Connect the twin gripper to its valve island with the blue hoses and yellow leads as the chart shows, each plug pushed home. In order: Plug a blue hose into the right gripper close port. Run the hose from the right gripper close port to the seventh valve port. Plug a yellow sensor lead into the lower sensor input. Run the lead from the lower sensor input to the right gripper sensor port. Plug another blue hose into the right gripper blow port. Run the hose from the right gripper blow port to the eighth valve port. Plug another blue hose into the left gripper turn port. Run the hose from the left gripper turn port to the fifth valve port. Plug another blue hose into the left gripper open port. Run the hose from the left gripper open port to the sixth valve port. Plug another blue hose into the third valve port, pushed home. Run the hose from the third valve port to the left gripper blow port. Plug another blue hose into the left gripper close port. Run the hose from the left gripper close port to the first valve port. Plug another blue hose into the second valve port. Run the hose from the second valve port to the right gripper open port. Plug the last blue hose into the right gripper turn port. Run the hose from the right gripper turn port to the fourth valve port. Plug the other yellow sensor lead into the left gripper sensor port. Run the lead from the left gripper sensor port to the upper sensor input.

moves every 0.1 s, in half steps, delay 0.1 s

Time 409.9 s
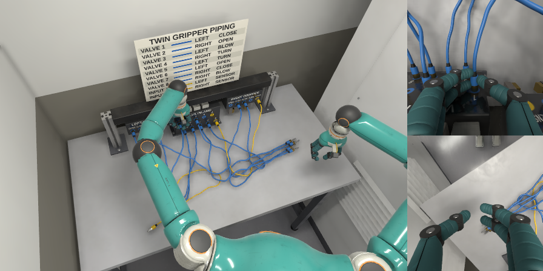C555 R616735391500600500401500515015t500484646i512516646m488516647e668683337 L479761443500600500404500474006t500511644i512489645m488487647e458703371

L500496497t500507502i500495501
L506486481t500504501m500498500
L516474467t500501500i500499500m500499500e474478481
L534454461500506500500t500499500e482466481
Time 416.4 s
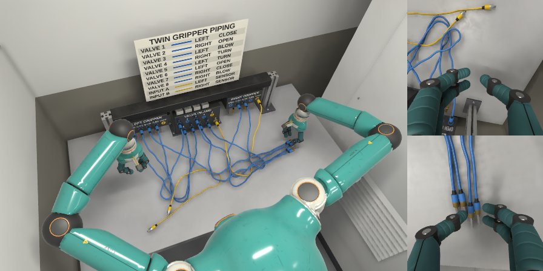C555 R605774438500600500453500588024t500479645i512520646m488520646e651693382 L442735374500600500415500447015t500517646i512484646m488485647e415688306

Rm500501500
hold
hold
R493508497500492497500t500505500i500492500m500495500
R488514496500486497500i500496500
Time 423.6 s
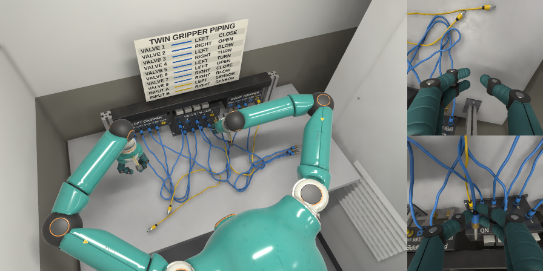C555 R517750432483585550406501466006t500488645i512510647m488512647e601692416 L442735374500600500415500447015t500517646i512484646m488485647e415688306

R401510499498464501500
R404508500498470501500e433508509
R408510499494476499500e430508505
R425512502493486497500e441508503
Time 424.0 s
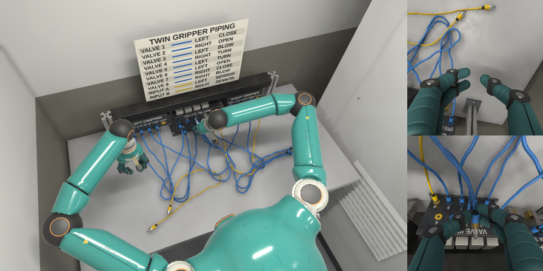C555 R499752432473586544415501447006t500488645i512510647m488512647e590694418 L442736374500600500415500447015t500517646i512484646m488485647e415688306

R447514505489496495500
R476518505481506491500
R496518505474516487500
R506520508466522483500
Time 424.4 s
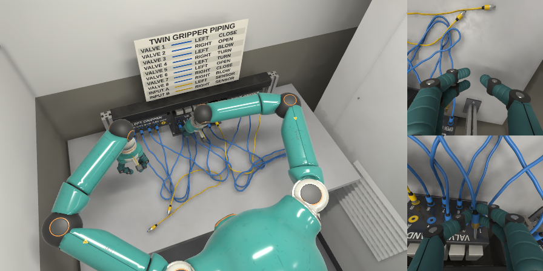C555 R490756433480593531414499449006t500488645i512510647m488512647e576697418 L442735374500600500415500447015t500517646i512484646m488485647e415688306

R507524507462522481500
R507524507458524478500
R506520505461524479500
R501510502475514489500
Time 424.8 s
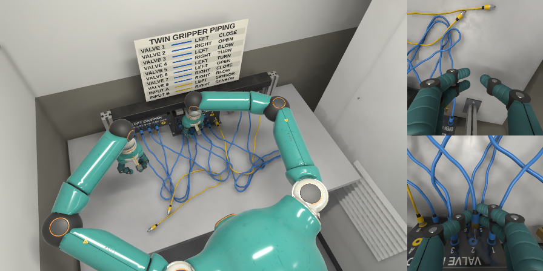C555 R491761433496600507407499463006t500488645i512510647m488512647e569700417 L442735374500600500415500447015t500517646i512484646m488485647e415688306

R500504500492504496500
hold
hold
R499498508503500500500
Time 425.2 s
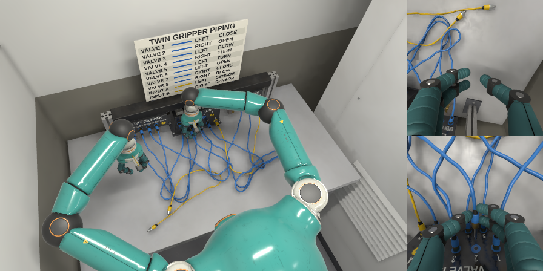C555 R492762433500600500406500466006t500488645i512510647m488512647e565702417 L442735374500600500415500447015t500517646i512484646m488485647e415688306

R497496517504498502500
R497494520504496502500
R498494518504496502500
R498498514
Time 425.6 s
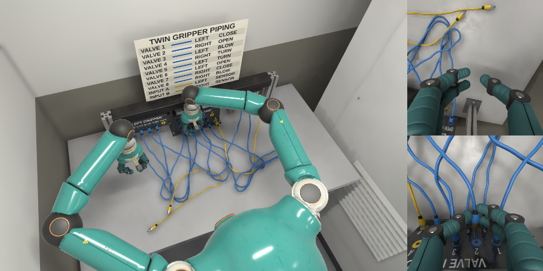C555 R491761437499600502406500465006t500488645i512510647m488512647e565702416 L442735374500600500415500447015t500517646i512484646m488485647e415688306

R496504512
R495506511
R497506510
R496504508
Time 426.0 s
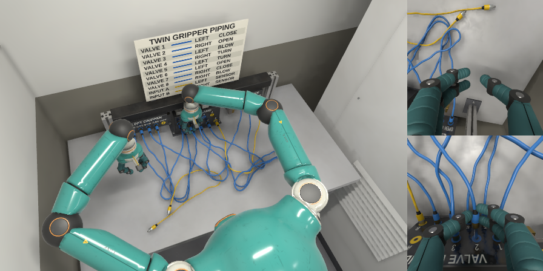C555 R490761439499600503407500464006t500488645i512510647m488513647e564703416 L442735374500600500415500447015t500517646i512484646m488485647e415688306

R497502507
hold
hold
hold
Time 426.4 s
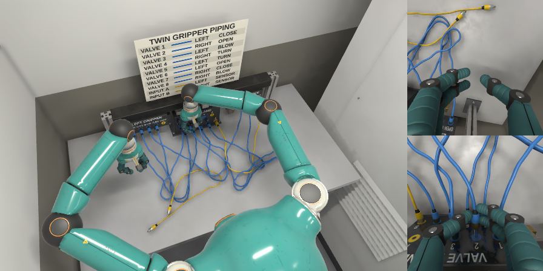C555 R490762440499600503407500464006t500488645i512510647m488513647e563703416 L442735374500600500415500447015t500517646i512484646m488485647e415688306

R497500507
R495500511
R495500511
R496500512
